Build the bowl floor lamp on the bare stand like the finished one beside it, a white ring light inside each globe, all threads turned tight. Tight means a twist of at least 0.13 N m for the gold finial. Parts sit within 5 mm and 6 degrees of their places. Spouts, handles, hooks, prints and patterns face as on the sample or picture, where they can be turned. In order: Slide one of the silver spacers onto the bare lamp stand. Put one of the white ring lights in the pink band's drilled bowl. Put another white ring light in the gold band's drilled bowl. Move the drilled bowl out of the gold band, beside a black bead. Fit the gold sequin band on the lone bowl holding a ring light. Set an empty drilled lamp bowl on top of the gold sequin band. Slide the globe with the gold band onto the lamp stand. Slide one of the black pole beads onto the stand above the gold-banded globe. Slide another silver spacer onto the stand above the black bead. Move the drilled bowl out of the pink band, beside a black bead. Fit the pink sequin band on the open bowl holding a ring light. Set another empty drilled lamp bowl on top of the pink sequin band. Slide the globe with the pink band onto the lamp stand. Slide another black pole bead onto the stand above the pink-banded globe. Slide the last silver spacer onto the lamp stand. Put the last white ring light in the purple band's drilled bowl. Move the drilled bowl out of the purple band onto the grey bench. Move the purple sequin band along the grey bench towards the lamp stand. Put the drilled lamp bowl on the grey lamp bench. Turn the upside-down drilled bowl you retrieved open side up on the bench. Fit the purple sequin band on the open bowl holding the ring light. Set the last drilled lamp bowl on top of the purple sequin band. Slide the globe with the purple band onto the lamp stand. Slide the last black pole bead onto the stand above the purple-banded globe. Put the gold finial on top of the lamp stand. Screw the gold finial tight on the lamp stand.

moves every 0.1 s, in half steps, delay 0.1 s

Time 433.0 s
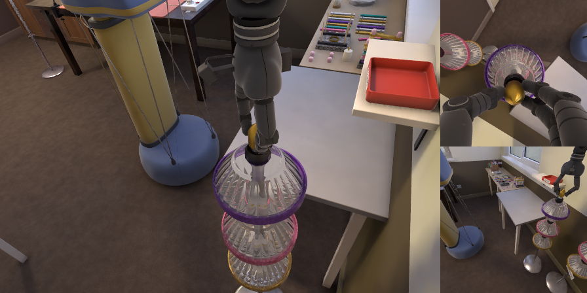C546 R507589343500600500494500600026t500474676i515523678m485523677e417493406

R497498505500598500500e517508504
R497496505501596499500
R495496507501596499500e517510501
R495498507501598499500e515506502
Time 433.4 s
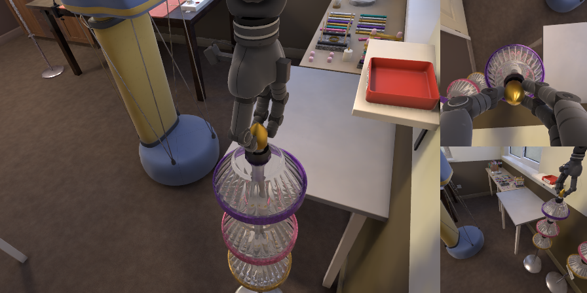C546 R507589343500600500562500579026t500474676i515523678m485522677e417493406

R498496507500598500500e517506504
R497496508500598500500e515510502
R499498508500596500500e514510504
R498496507501596499500e515510502
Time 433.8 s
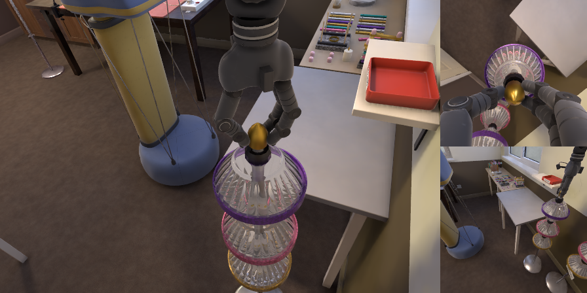C546 R507589343500600500598500518026t500474676i515523678m485523678e417492406

R499496508501596499500e515510502
R499498508500598500500e514508504
R499496508500598500500
R501496507500598500500e514512504
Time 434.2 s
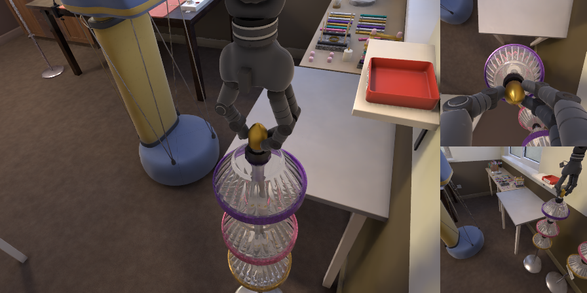C546 R506589343500600500586500449026t500475676i515523678m485523678e417492406

R501498507500596500500e515506505
R501496507500596500500e515506505
R501496507499588499500e517510501
R501498504499574499500e515508502
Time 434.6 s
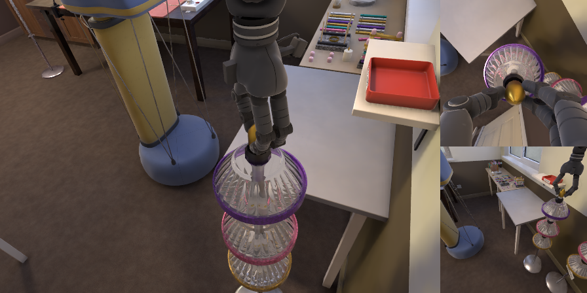C546 R507589343500600500531500405026t500475676i515524678m485523678e417493406

R500496506501548499500
R500496506501522499500
hold
hold
